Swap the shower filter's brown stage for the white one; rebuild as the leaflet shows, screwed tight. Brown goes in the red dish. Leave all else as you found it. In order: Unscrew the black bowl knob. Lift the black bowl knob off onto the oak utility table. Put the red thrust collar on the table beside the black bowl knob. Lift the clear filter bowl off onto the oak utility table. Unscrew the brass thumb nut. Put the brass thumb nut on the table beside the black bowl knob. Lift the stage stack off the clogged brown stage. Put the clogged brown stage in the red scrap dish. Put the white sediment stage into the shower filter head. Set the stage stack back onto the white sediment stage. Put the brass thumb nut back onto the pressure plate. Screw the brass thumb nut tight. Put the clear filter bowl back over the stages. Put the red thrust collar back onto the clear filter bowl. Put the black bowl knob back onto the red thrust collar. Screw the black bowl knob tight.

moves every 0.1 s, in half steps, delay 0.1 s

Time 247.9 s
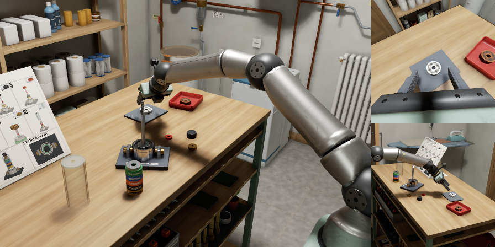C527 R467646574469571564590500544070e554581482

hold
R496508509
R492516517
R488530526
R487540530
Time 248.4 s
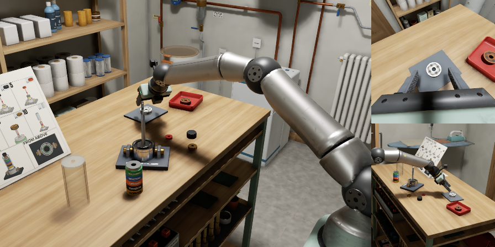C527 R466648576469571564590500544070e553584483

R487550528
R491546522
R495532513
R497518505
hold
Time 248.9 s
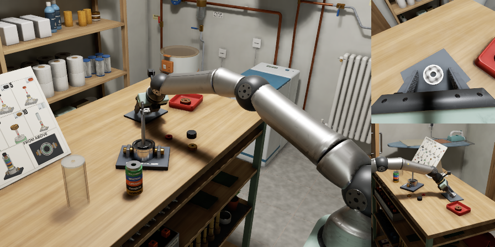C527 R463659582469571563590500544070e548599486

hold
R500500500
hold
R500500500500500500460
R500500500500500500460
R500500500500500500460
R500500500500500500490
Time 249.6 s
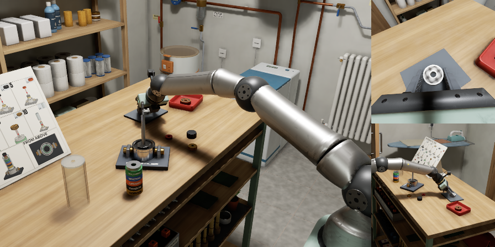C527 R463659582469571564590500544045e548599486

R500498500500500500490
R500488500500500500490
R500474498
R502448482500504500500
R503426464500510500500
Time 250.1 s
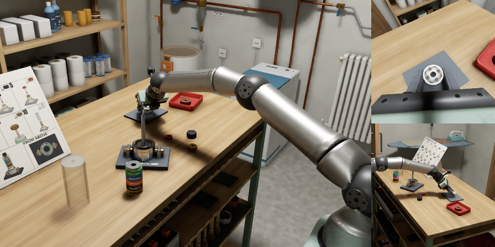C527 R463655581469571564590500544045e548598486

R503414445500516500500
R506418433498522500500
R507420426498524500500
R507424419498524500500e500430447
R508430416500526498500e500438447
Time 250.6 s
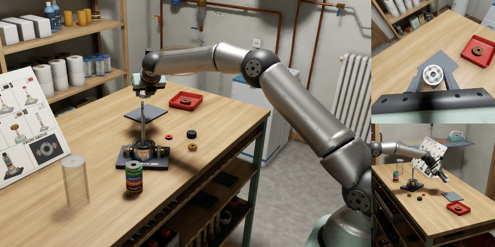C527 R465633564480571568596501527045e549577475

R507434411500526498500e497446444
R508440407498526500500e496452441
R509444403498526500500e496458441
R507450401500524498500
R506456397500524498500
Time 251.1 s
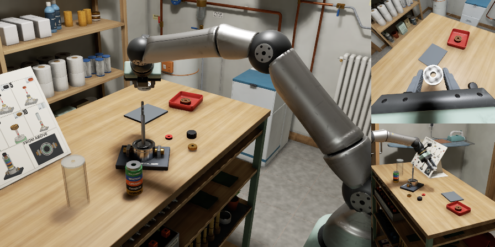C527 R467615539497571571600501504045e549561459

R507464395498526500500
R507472393498526500500
R507482395499522498500
R506490399500518498500
R504500423500512500500
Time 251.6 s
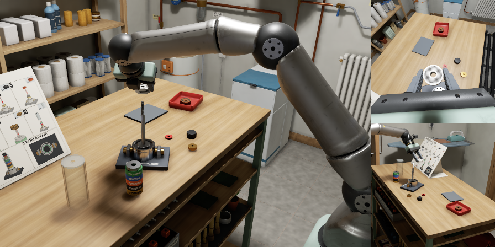C527 R469607510512571570598500482045e548554444

R502504449498506500500
R501504478
hold
hold
hold
R499510498
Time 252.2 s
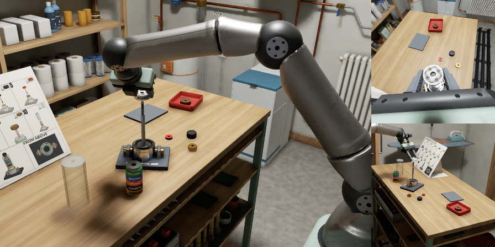C527 R470607501515571569598500478045e548552439

R499518496
R499524498
R500526500
R500536500
R500546500
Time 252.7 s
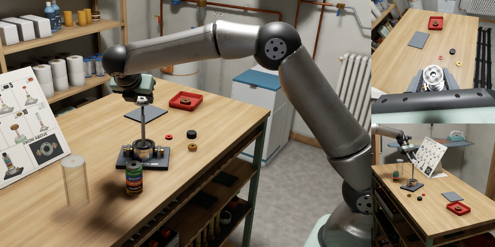C527 R470612500515571569598500478045e547553440

R500558500
R500564500
R500568500
R500570500
R500568500e485520513
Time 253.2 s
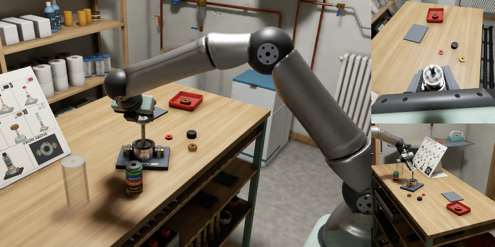C527 R470629501516571569598500478045e544556441

R500566498
R498556500
R498544500
R500528498
R500516498
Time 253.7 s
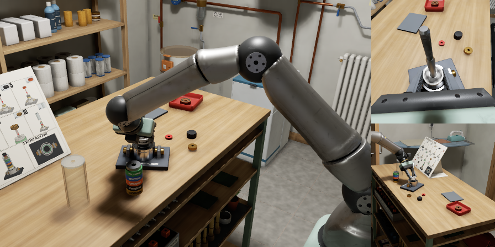C527 R470645501516571569598500478045e539561443

hold
R498502500500500500500
hold
hold
R500500500
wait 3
R500500500500500500517
hold
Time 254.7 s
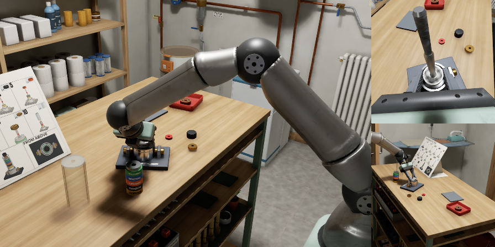C527 R470647500515571569598500478045e539562443

hold
hold
R498492493
R494470480
R491452461500498500510
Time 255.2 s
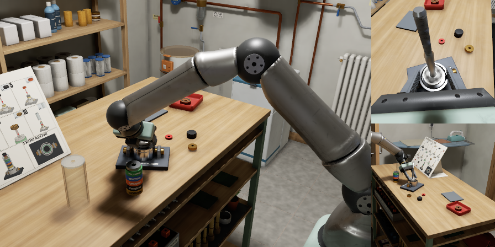C527 R470646500515571569598500478062e539562443

R492446438500494500500
R492450422500488500500
R493462410500484500500
R494476406500484500500
R495488402500484500500
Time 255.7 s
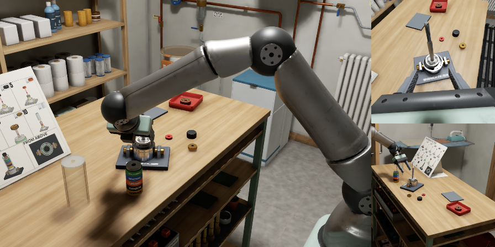C527 R468633482509571570599500487072e544553434

R497498403500484500500
R498506407500484500500
R497512419500488500500
R499512444500494500500
R500510467
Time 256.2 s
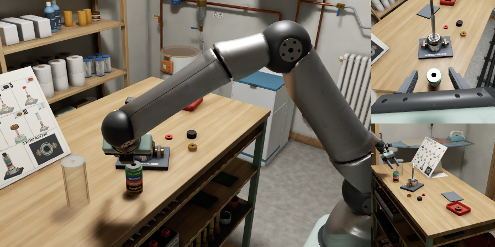C527 R467633456499570571600501501072e547549424

R499506485
hold
hold
hold
R501512504498498500500
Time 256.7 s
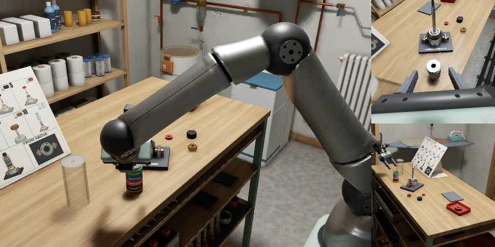C527 R467634452498571571600501502072e546549423

R500526508
R501550515500500498500
R500568518
R501576523
R500572525
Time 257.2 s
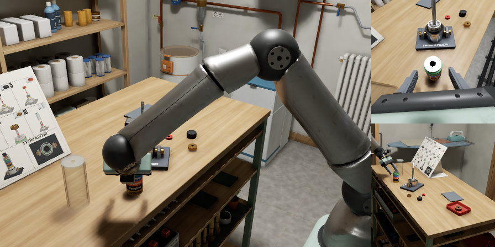C527 R467647456499571571600499503072e542553424

R499562522e475526519
R499552520
R501534515
R501518506
hold
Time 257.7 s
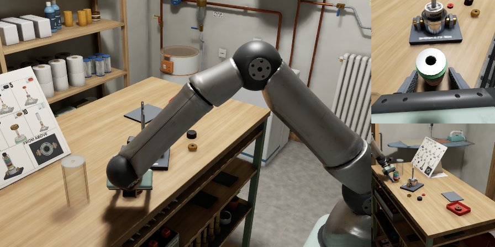C527 R467661461499571571600499503072e536560428

hold
hold
R500500500500500500460
R500500500500500500460
R500500500500500500460
R500500500500500500460
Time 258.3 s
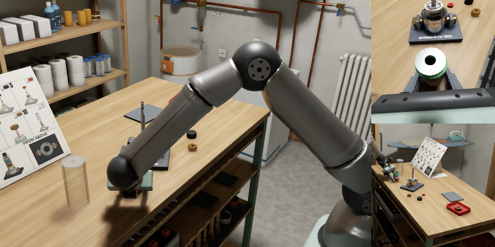C527 R467661461498571571600500503044e535560428

R500500500500500500490
R500500500500500502490
R500490500500500502490
R500472500
R501446504
R502424511500504500500
